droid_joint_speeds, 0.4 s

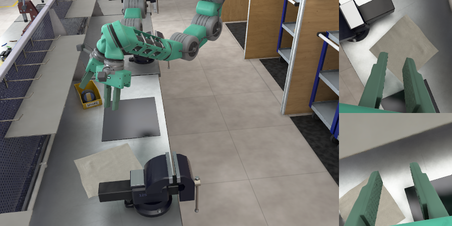R joints -39 15 44 54 94 131 24, 541 10 288, 42 -43 -80, -71 -70 0, 43. L joints 3 11 54 54 132 128 -39, 611 279 316, 30 6 -95, 18 -98 0, 24. Torso joints 461. Base. Camera 1151 1065 922, -60 -57 -56, -67 74 -4

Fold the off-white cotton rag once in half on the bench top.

[0.00, 0.08, -0.17, 0.14, -0.05, 0.07, -0.07, 0.59, 0.00, 0.02, 0.01, -0.01, -0.01, 0.02, -0.01, 0.77, -0.076, 0.000, 0.000, 0.000]
